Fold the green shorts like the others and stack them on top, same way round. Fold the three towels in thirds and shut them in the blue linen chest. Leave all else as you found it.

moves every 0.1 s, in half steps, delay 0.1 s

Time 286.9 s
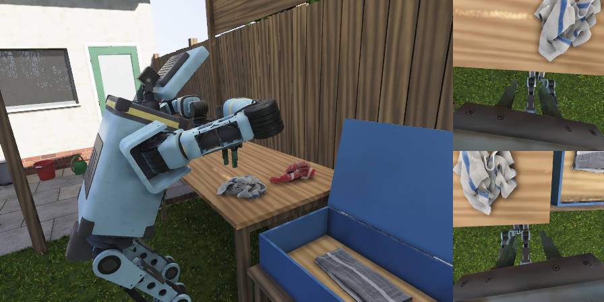C516 R496589509500600500564500423045e521528437 L462589568499600500533500406043e416533631

B498522500
B498520501
B498518501
B498516500
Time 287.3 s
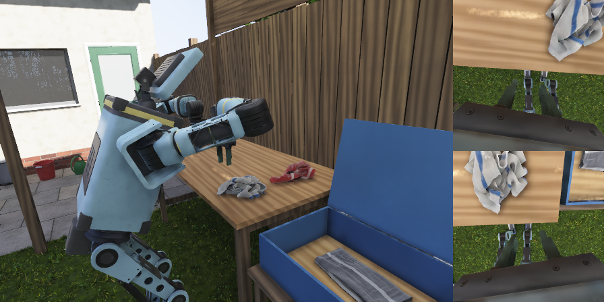C516 R490589518500600500564500423045e516528446 L457588576499600500534500406043e410533639

B499515500
B499513500
B499510500
B499508500
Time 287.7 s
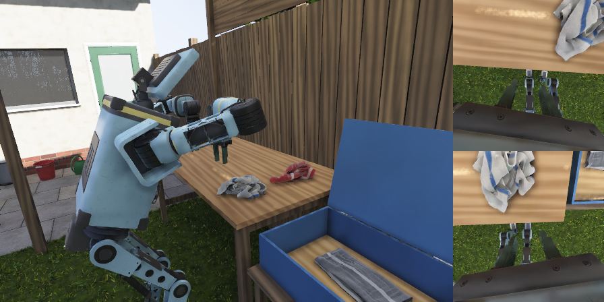C516 R486589524500600500564500423045e512528451 L452588582499600500534500406043e406533645

B500506500
B500504500
hold
hold
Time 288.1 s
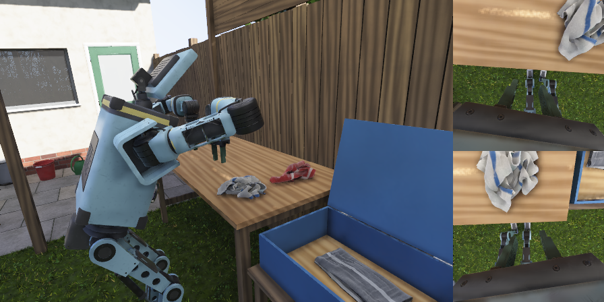C516 R484589527500600500564500423045e510528454 L450588585499600500534500406043e405533647

hold
R499508502500494500500 L511506503500514500500
R498516509500488500500 L523514508500528500500
R499520511500486500500 L528516510500532500500
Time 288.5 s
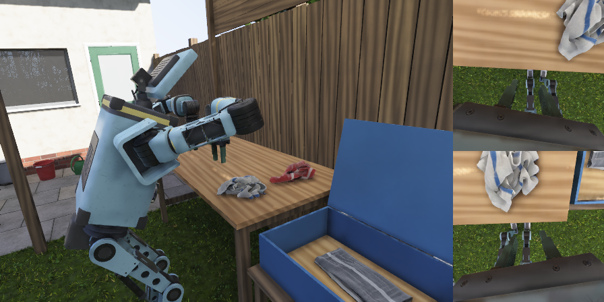C516 R484589526500600500564500423045e510529454 L451589585499600500532500405043e405534647

R498518509500486500500 L528516510500532500500
R498518509500488500500 L528514508500532500500
R498518509500488500500 L528514508500530500500
R498520509500486500500 L528516508499530498500
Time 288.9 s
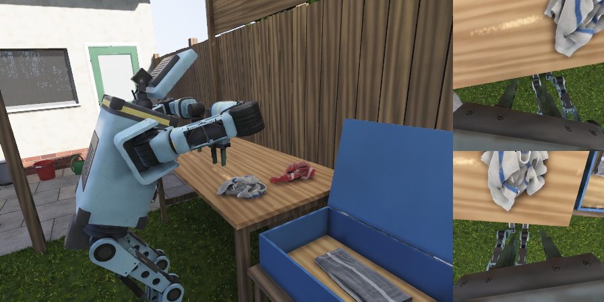C516 R483593529500600500573500431045e511531457 L457592588499600500505500400043e408538646

R498520509500486500500 L528516508500532500500
R498518509500486500500 L528516508500532500500e513508494
R498518509500486500500 L528514508500532500500e511504495
R497520509500488500500 L528514508499532498500
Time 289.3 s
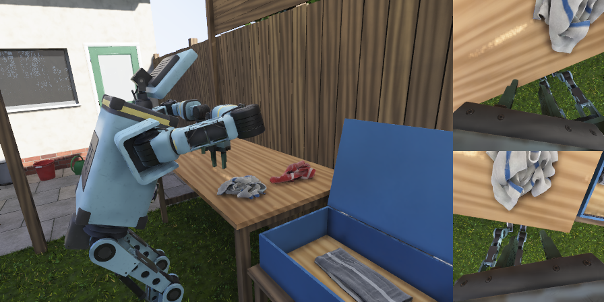C516 R483598531500600500580500440045e512534459 L464596590499600500481500402043e411540645

R498518509500488500500 L528514508499530498500
R498518509500486500500 L528516508500530500500
R498518509500486500500 L528516508500532500500
R498520509500486500500 L528514508500532500500
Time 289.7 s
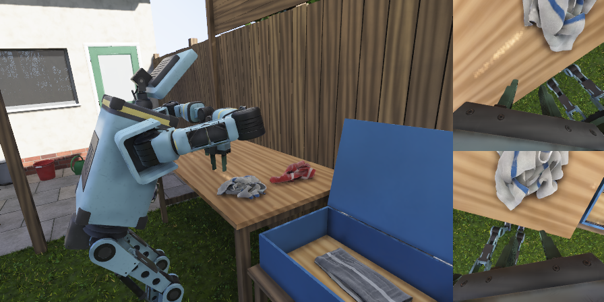C516 R482602533500600500585500448045e513536462 L470599591500600500458500409043e413543644

R498518509500486500500 L528514508500532500500
R498518509500488500500 L528514508500532500500
R497520509500488500500 L528516508499532498500
R497520509500486500500e501504510 L528516508499530498500e512506492
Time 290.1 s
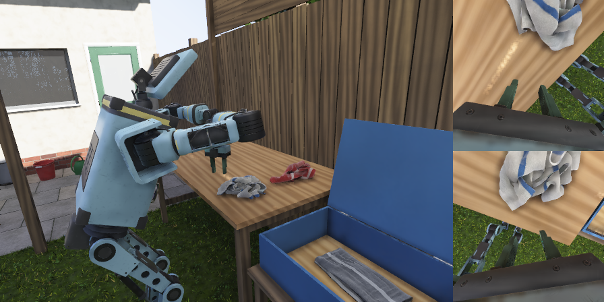C516 R482606535500600500590500457045e513539465 L476603593499600500437500422043e416545642

R498518509502486499500 L528514510500530500500e510504493
R500518508502488499500 L528514510500532500500e510506493
R498520507500488500500 L528516508500532500500e516510489
R498518509500486500500 L528516508500530500500e514508490
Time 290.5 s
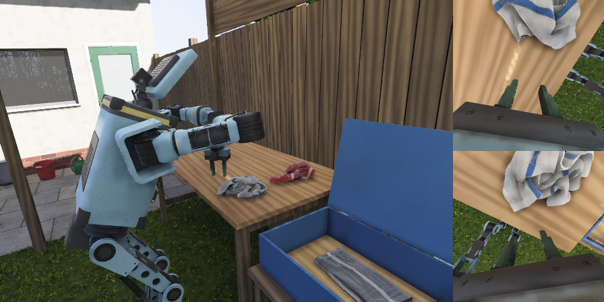C516 R482610537500600501594500466045e513540467 L481606595500600500422500437043e419547640

R498518509500486500500 L526516509499532498500
R498518509500486500500 L526516509499532498500
R498518509500488500500 L525514507500528500500
R497510505500492500500 L518508503500518500500
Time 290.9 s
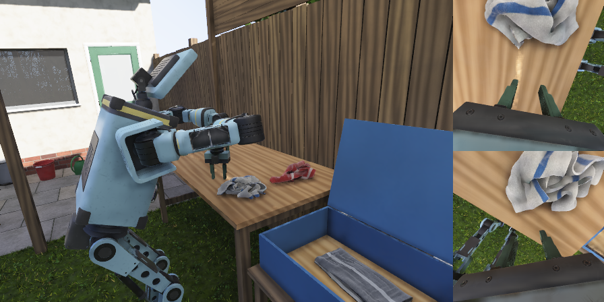C516 R481615539500600500597500477045e514543470 L488610598500600500408500461043e422549638

hold
hold
R500500500
R501502502 L502502499
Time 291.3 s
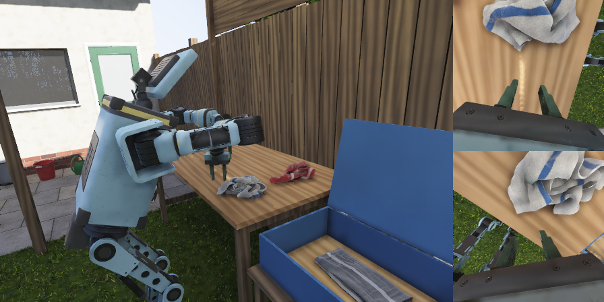C516 R481616539500600500598500480045e514544471 L490611598500600500405500468043e424550637

R500510513502498499500 L516514491498508499500
R499518525504496501500 L529528479496516499500
R498522530506496500500 L534532475496518499500
R498522530506496498497 L534532475495518497500
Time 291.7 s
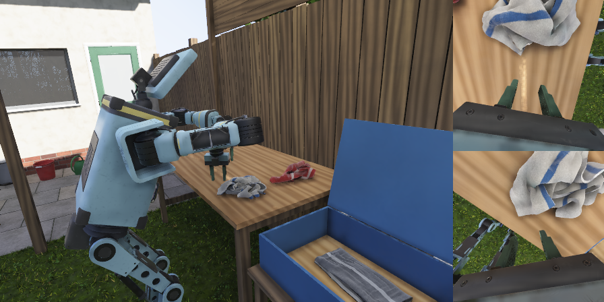C516 R481618542500600502598500482045e514545473 L493614596500600498403499474043e426552635

R498522530506496498500 L534532475493520498500
R499522532506496498500 L534534475493520498500
R499522532506496498500 L536534475495518497500
R498520528504496501500 L533532478495518497500e524514470
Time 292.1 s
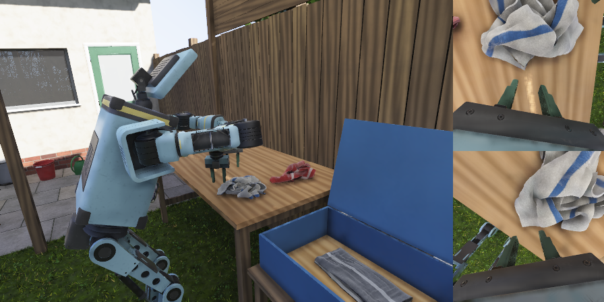C516 R480623549501600506599500485042e513549478 L501621590500600494401500489043e432558628

R499512517 L519518486
R500504506502500499500
hold
L500500500
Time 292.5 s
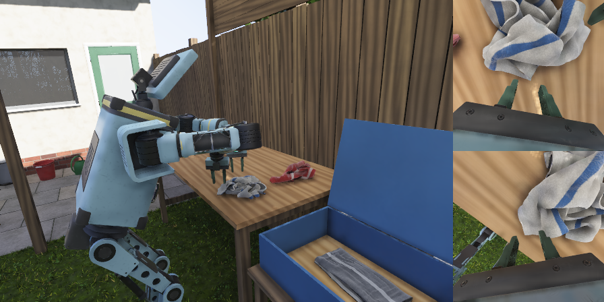C516 R480626553501600508599500487042e513551481 L505626587501600491400500497043e435560624

R500502500 L502504499
R500516500e499502504 L501516496
R499530502 L500530494500502500500
R499536502 L502538493
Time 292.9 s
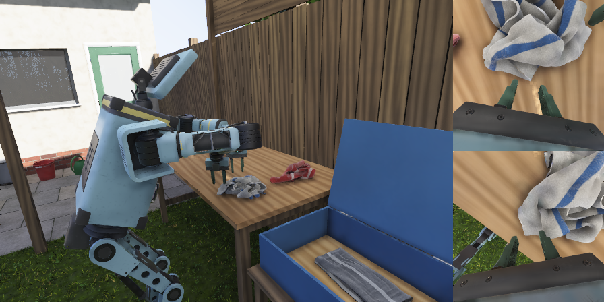C516 R480627553501600509599500486042e513552481 L505627587501600492400501497043e436561624

R498536501 L502538493
R501536502 L502538493
R499534502 L502536493498500501500
R500520500 L501520496
